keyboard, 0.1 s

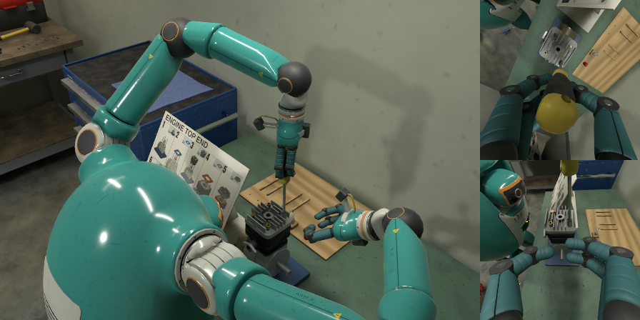R 172 729 729, -59 56 58, 71 1 70, 16, tips 0 -17 129, 12 16 130, -12 16 131. L 116 641 821, 2 100 0, 32 -1 95, 11, tips 0 17 145, 12 -20 146, -12 -3 145. Base. Camera 1017, 0 60 80, 100 0 0

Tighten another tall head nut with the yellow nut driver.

L> e12 j1 x11
